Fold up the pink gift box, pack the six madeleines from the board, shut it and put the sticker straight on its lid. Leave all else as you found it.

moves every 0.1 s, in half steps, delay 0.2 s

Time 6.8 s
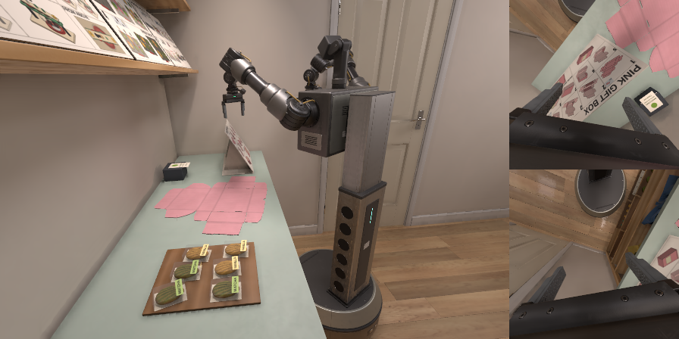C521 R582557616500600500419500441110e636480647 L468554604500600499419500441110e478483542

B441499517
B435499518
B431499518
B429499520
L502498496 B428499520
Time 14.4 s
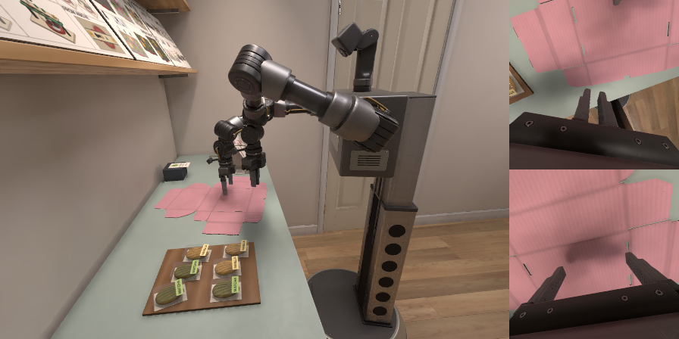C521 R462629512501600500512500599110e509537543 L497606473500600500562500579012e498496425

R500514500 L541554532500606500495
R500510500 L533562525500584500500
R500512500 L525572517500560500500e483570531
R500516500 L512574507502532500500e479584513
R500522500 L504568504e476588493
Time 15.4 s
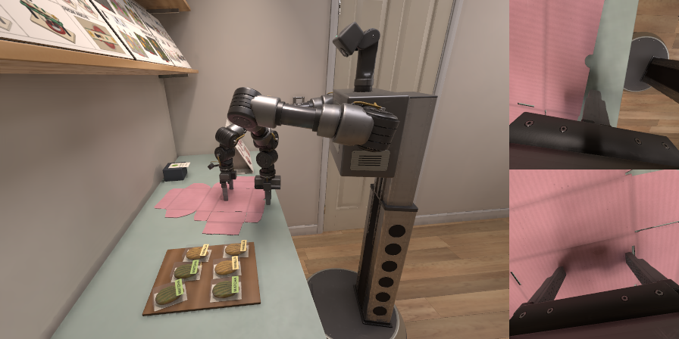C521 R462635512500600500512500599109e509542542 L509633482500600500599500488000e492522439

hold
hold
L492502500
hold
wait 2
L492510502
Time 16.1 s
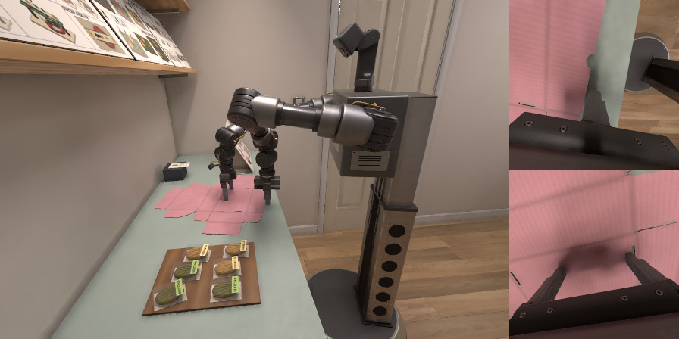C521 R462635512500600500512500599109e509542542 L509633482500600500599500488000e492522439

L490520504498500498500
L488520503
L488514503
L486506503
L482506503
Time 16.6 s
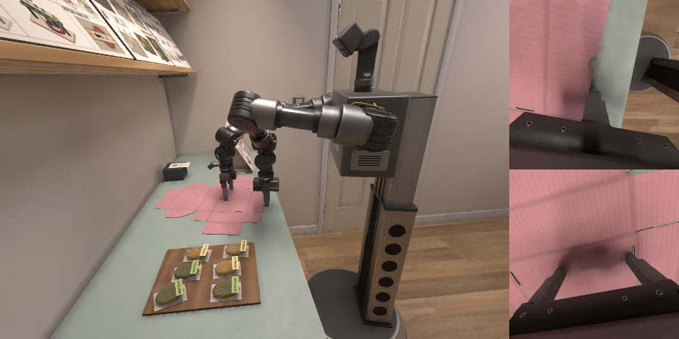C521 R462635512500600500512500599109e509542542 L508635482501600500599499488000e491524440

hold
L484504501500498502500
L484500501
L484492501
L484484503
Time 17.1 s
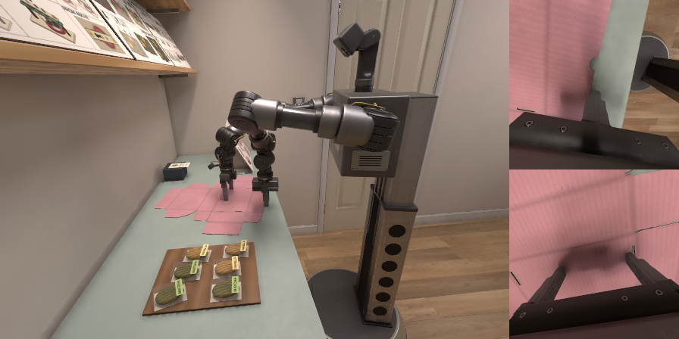C521 R462635512499600500512500599109e509542542 L507635482501600499599499488000e491525439

L484478505
L482474505
L480470505
L474466507502500508500
L468464507503500516500
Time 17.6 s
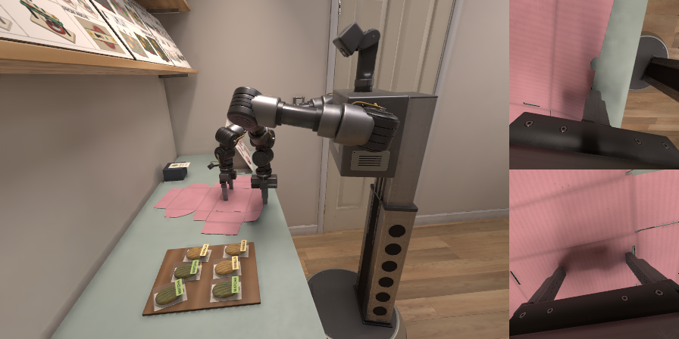C521 R461635512499600500512500599110e509542542 L506631482501600499599498488000e492521439

L460466510505500528500
L454474510506500538500
L446484510506500544500
L438494511506500544500
L432504511506500542500
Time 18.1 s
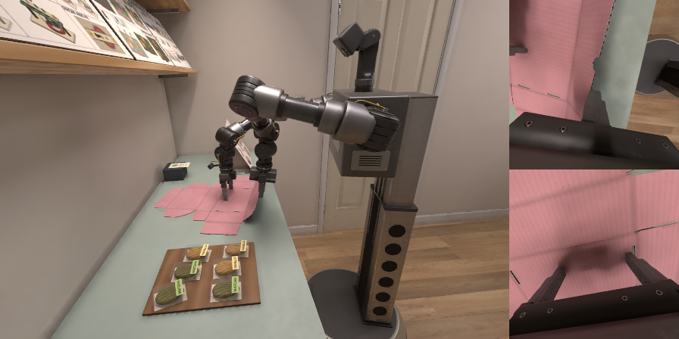C521 R461635512499600500513500599110e509542542 L501623482484599501598517488000e494514439

L436506507506500538500e501526526
L440506507503500534500e497532518
L442508507503500530500e495540512
L444516506503498526500e492546506
L448520504503498522500e492542502
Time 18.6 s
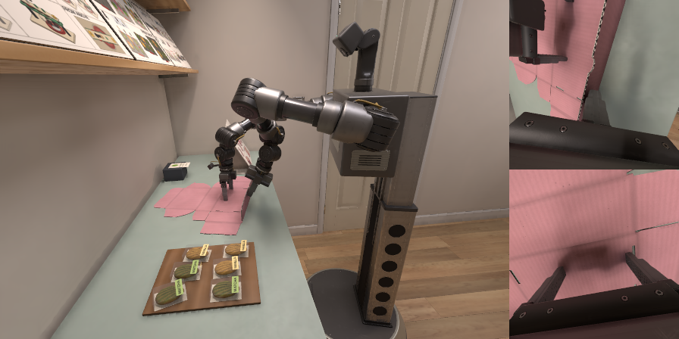C521 R461635512499600500512500599110e509542542 L487622485454589505588546489000e495516446

L454522504501500514500e494536502
L460520504500500510500
L472514501
L486506499502498502500
L512490495506488496500
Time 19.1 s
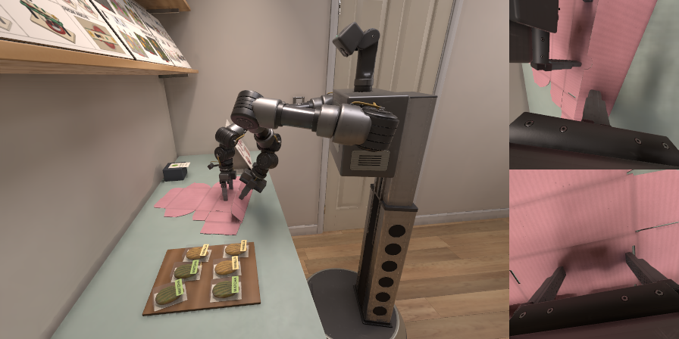C521 R461635512499600500512500599110e509542542 L478627486442581507581558490000e494524447

L536480490514476489500
L551480478520470489500e506472504
L552490464520468491500e506478506
L546502446520468491500e500490492
L535514434520468491500e491504474
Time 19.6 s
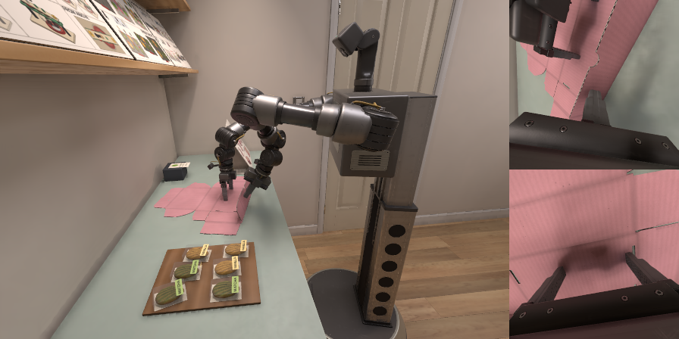C521 R461635512499600500513500599110e509542542 L485623483446584507584554509000e494522447

L521526421520470491500
L508534416520470493500e472542419
L500540412520470493500
L498540416520472493500
L498528444514482495500
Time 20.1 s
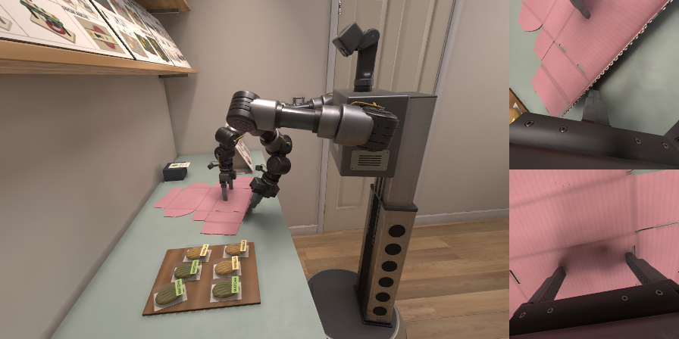C521 R461635512499600500513500599110e509542542 L492628465449586507581544539000e491524438

hold
L498502500
hold
hold
L470494499502504498500
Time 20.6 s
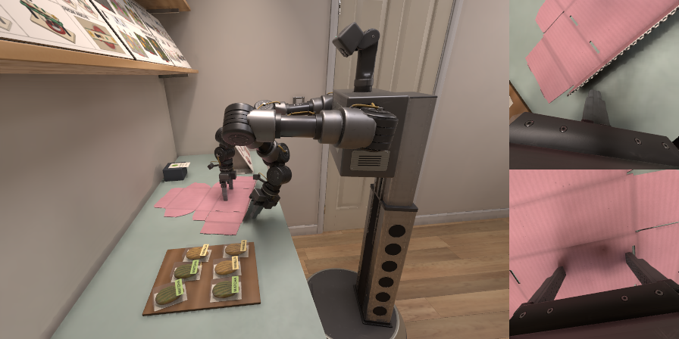C521 R461635512499600500513500599110e509542542 L492632456451586509577539551000e488531422

L444486500508506498500e501514376
L426476505516504497500e511516345
L431474515524502495500
L439472535526502489500
L452478548525504483500
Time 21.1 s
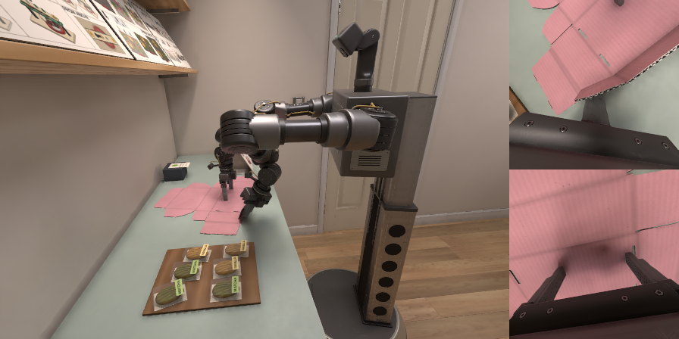C521 R461635512499600500512500599110e509542542 L482629456452587516579534551000e488533404

L465482560525506479500
L479488565525506479500
L497496570515506481500
L515504571505506482500
L527510561499506482500
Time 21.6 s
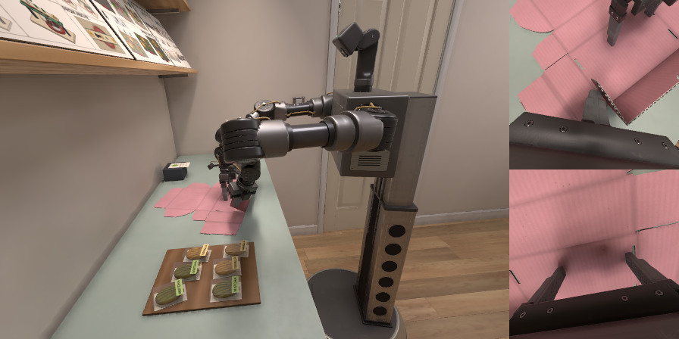C521 R461635512499600500512500599110e509542542 L474624469467588535584511553000e491535389

L530514547499506484500
L527516529499504488500e493502532
L525514519500504490500
L517508511
L510506506500502496500
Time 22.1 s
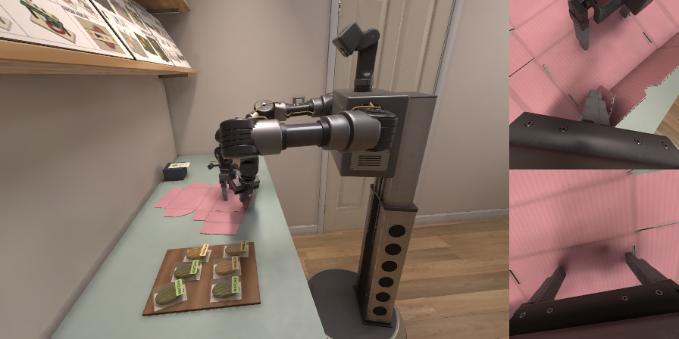C521 R461635512499600500512500599110e509542542 L481626481480591536587500549000e489536400

L504504502
hold
hold
hold
hold
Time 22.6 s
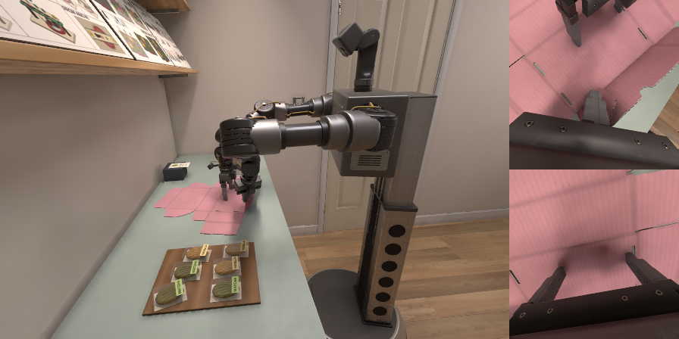C521 R461635512499600500512500599110e509542542 L483627482482591536588498548000e488536402

hold
L498504500
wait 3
L477490481504484502500
L458478462506470506500
L453474442510462508500
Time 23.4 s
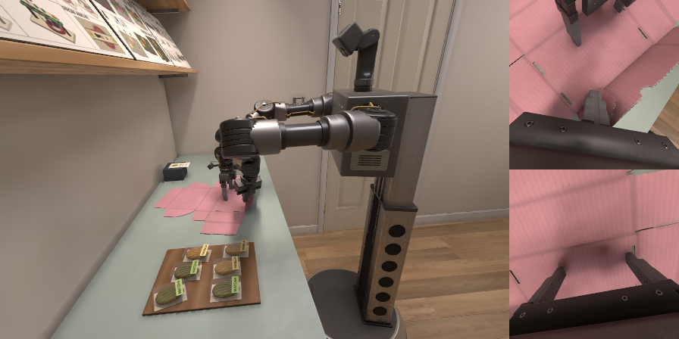C521 R461635512499600500512500599110e509542542 L483627482482592536588498548000e488537402

L463480436510462506500
L473488433504464498500
L475492435497468488500
L477494439493472476500
L475498437491474470500e507472484
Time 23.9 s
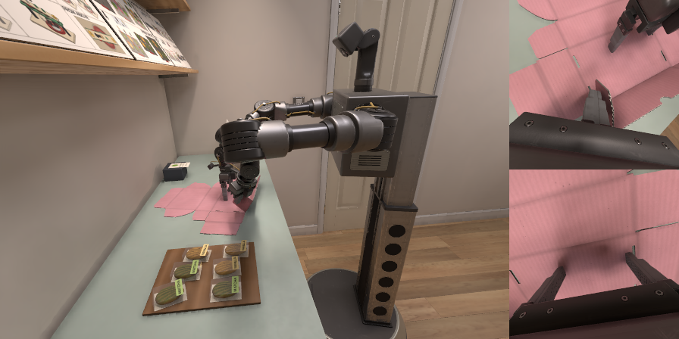C521 R461635512499600500512500599110e509542542 L475622469469588535571497571000e491535388

L475500437489476468500
L475504431487476469500
L473510429487474471500
L469516429485470477500
L465526427483468481500
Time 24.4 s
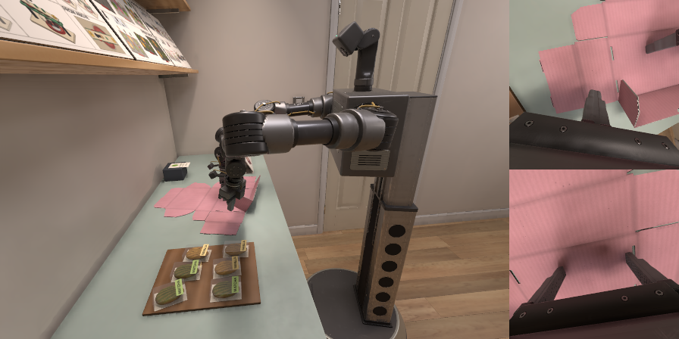C521 R461635512499600500512500599110e509542542 L470621453483596522551489585000e493530383

L463532426481466483500
L463534426481466485500
L465534433483468487500
L474542459488478491500
L485550487494490494500
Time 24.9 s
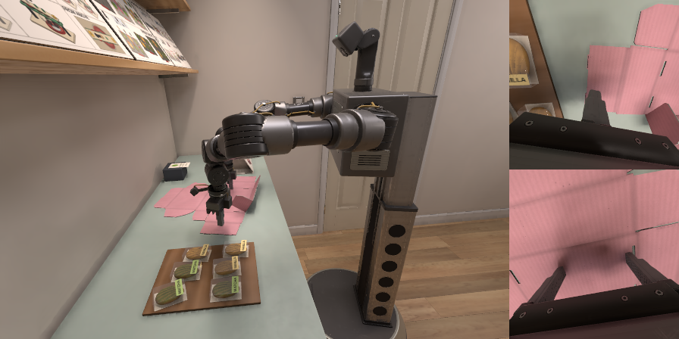C521 R461635512499600500512500599110e509542542 L462627435497600506525495597000e493531384

L494542508
L497522514
L499508518
Re500514500 L501506516e497498514
L501506516
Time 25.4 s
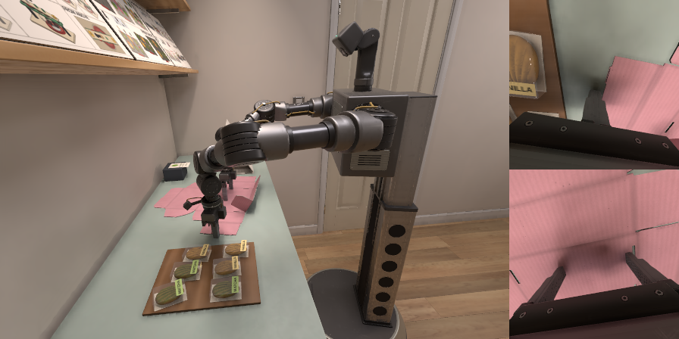C521 R461635512499600500512500599110e509542542 L459635430501600500515500599000e491537389

L498504510
L498496510502500500500
L498486510
L499474512
L499468516
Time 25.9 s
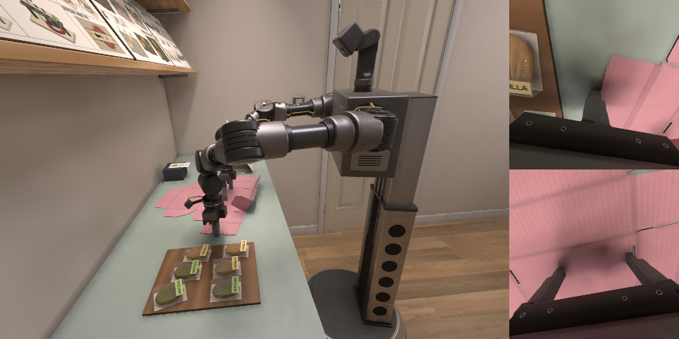C521 R461635512499600500512500599110e509542542 L459635431500600499514501599000e491536390

L499466520506502498500
L499466526512502497500
L499470528520500497500
L501474532528500497500
L501478534534500497500
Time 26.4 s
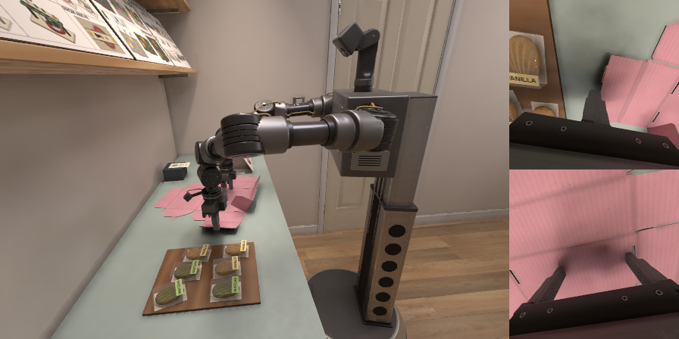C521 R461635512499600500512500599110e509542542 L459628433501600501514498599000e491532389

L502484536534502495500
L502488538534502495500
L502492538532502495500
L501498532524500497500
L501500526516500499500
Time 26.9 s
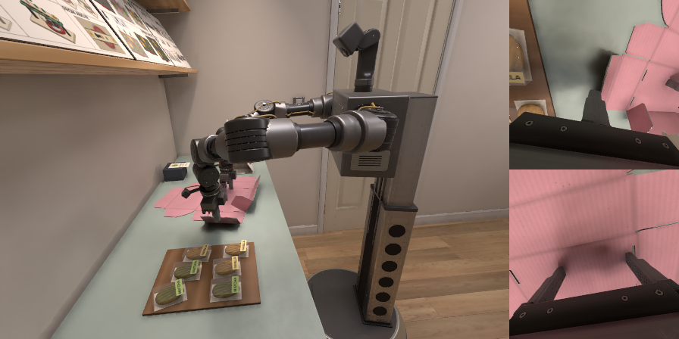C521 R461635512499600500512500599110e509542542 L460622439504597525514474596000e495533379

L499502518510500500500
hold
hold
hold
L481504473482500501500
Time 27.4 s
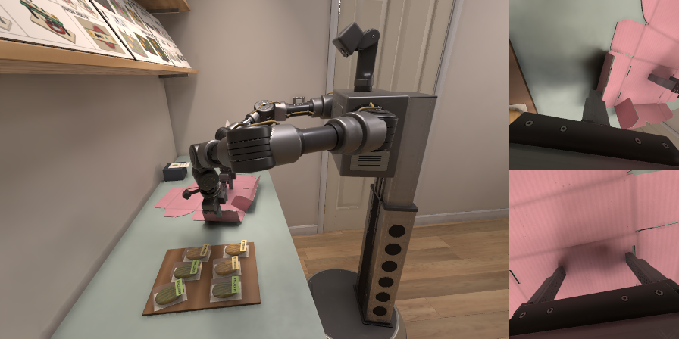C521 R461635512499600500512500599110e509542542 L461621444506593537513462592000e496536375

L462504446466500503500
L432500451464500506500
L413500480472500503500
L409506516476500503500
L420514546476500503500
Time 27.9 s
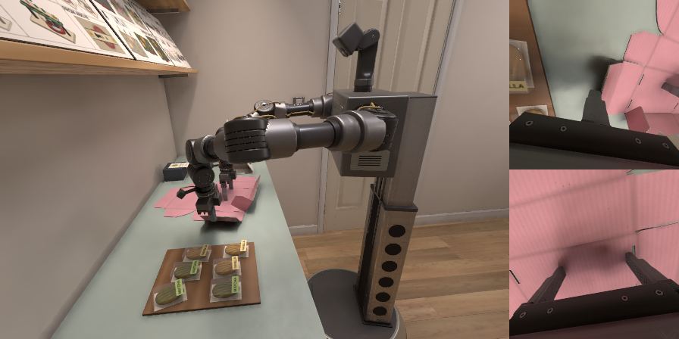C521 R461635512499600500513500599110e509542542 L455621437504597522514478596000e494532382

L437522567476500503500
L447528574476500503500
L465542560484500503500
L480550539
L491542514
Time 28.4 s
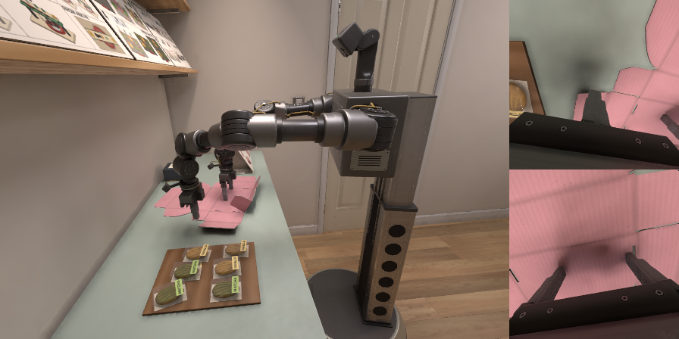C521 R461635512499600500512500599110e509542542 L437625447502600503514496599000e487535418

hold
L494504502
hold
hold
L498504500
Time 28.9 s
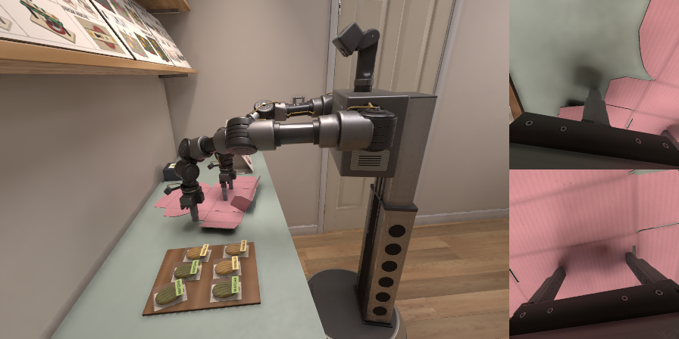C521 R461635512499600500512500599110e509542542 L435631452501600501514499599000e488542429

L496512502500500502500
L490526508498500502500
L489530515498502502500
L493524518
L497512516
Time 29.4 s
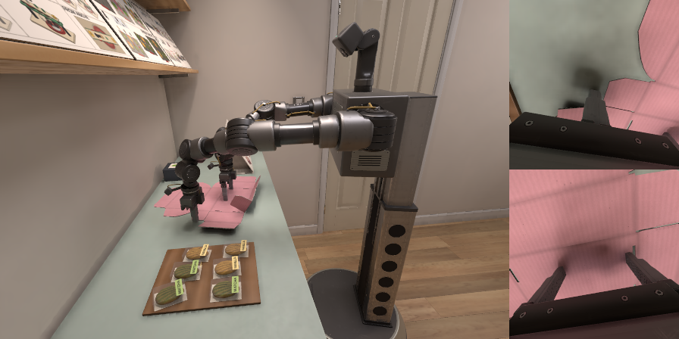C521 R461635512499600500512500599110e509542542 L434633453500600500514500599000e489543430

L501508516
L501508518
L499506514
L498500510
L498492508
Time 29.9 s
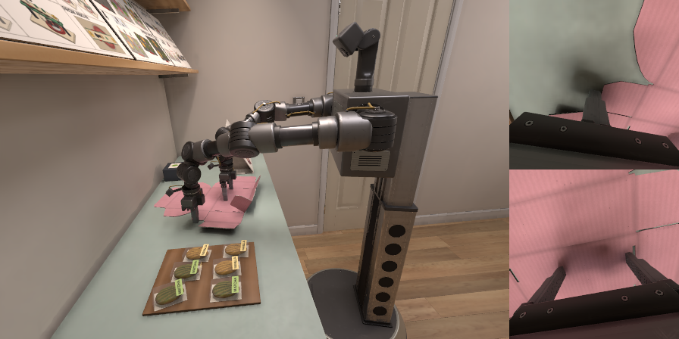C521 R461635512499600500512500599110e509542542 L434635455499600499515501599000e490546436

L498480508
L499472512504500498500
L499468516508500498500
L501468520514500497500
L501470524518500497500
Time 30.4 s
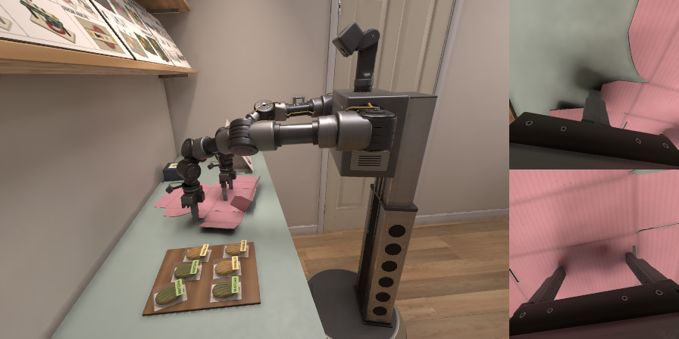C521 R461635512499600500512500599110e509542542 L434632456500600499515501599000e489543435

L501472530524500497500
L502476536526500495500
L504480540526502495500
L504488546522502495500
L504496552518500497500
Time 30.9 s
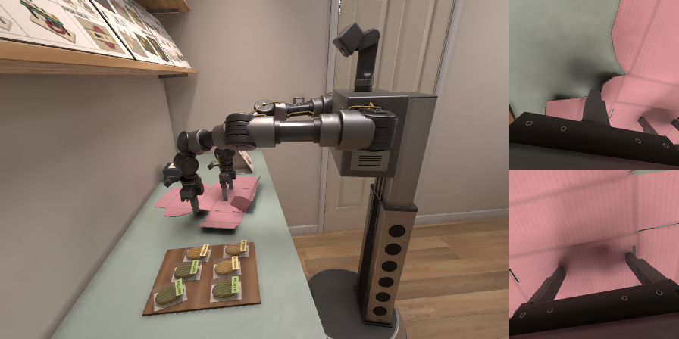C521 R461635512499600500512500599110e509542542 L435624460501599514514486598000e488538426

L504500552516500497500
L506502556514500497500
L507506562512500497500
L507512566510500498500
L505524564510500500500
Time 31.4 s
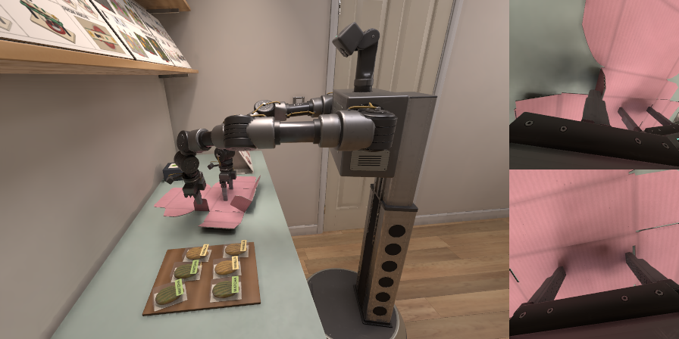C521 R461635512499600500512500599110e510542542 L436622472504596528515471595000e488539425

L505536558510500500500
L504544544508500498500
L501544530
L499538518502500500500
L498530510
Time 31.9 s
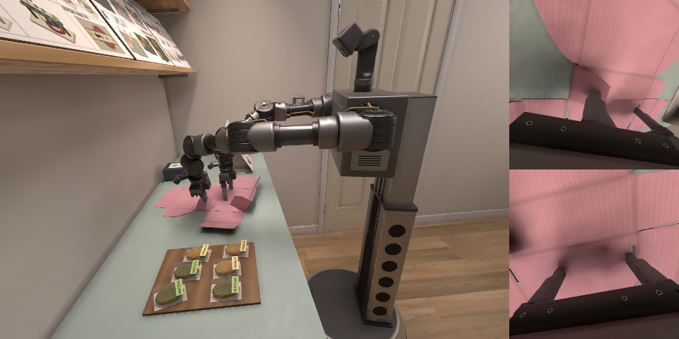C521 R461635512499600500512500599110e509542542 L439628486505593536514464592000e489545434

L498518504
L498512502
hold
hold
L495482488496500500500
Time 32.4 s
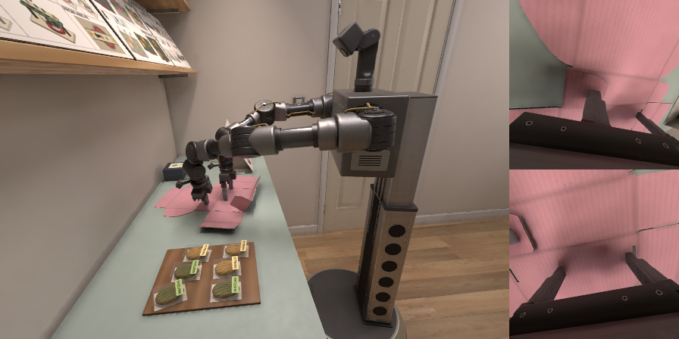C521 R461635512499600500512500599110e509542542 L439633488505593537514463592000e490549437

L493454472490500500500
L492432456484500503500
R502518500500500498478 L500432454482500503526
R498494500500502498500 L514428461480498509500e489426440
R494468506500504498460 L531428477481496515540e495422430
R485452529500504500472 L558446499481496519535
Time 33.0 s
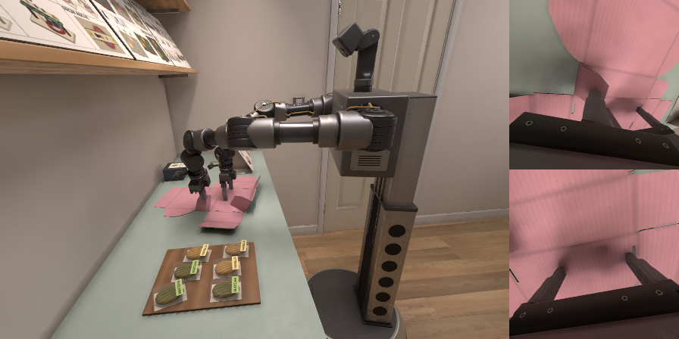C521 R461635512499600500512500599109e509542542 L438622481503596529515471595000e489539431

R482456555500504502472 L581472516481498519540
R481476577 L594496534483500517500
R480490587500500500484 L594508542483500515532
R476498589 L590520542483500513500
R476498587500500500484 L584528536485500513500e507496562
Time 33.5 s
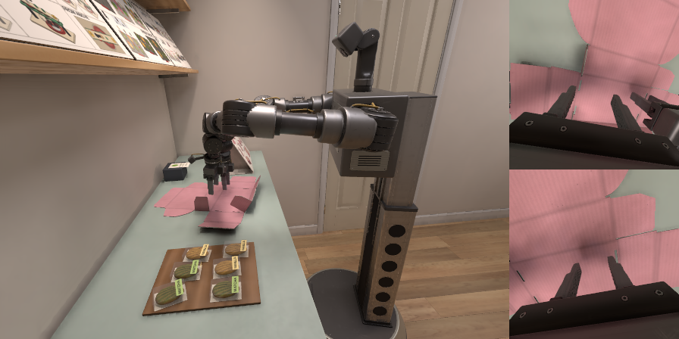C521 R458627520499600500515500599049e509536548 L453611481488598513515489598069e488526421

R478496585 L563550525490500508500e504514550
R480496587502500500480 L539568514e501536534
R478498585 L516584505e499554520
R478504581 L504582502e498558510
R483522561 L500552500500500500500e498536504
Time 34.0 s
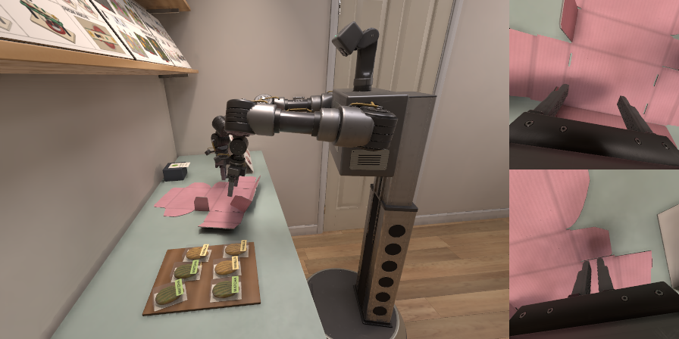C521 R453626542500600500515500599005e510536556 L470620489479598503515500599090e489529432

R492540538 L502522500
R499534516
hold
hold
hold
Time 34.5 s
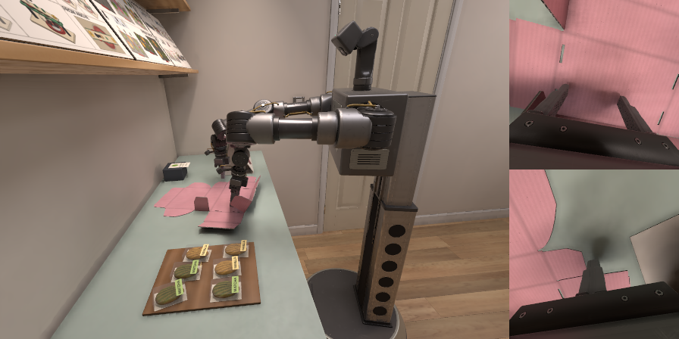C521 R449631556500600500515500599000e510543555 L471631489479598503515501599090e489536433

hold
hold
L504498500
R500500500
L502498500
hold
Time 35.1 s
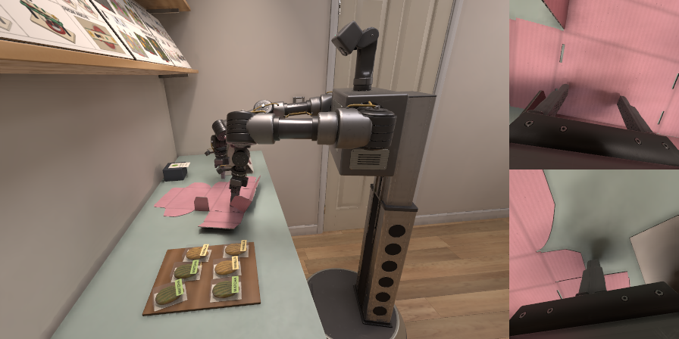C521 R449631556500600500515500599000e510543555 L471631489479598503515500599090e489536433

hold
R500504498 L500508500
R500510496498502500500 L500516502
R500514496 L500518500
R500514496 L500514500
R502512496 L500510500
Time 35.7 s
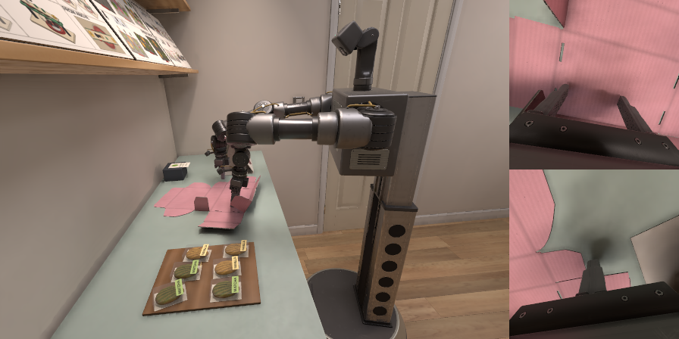C521 R449632555500600500515500599000e510544555 L471632489479598503515501599090e489537434

R502512494 L500510500
R500510492 L500516500
R497510488 L500522500500500500500
R495506486 L500524500
R495504486
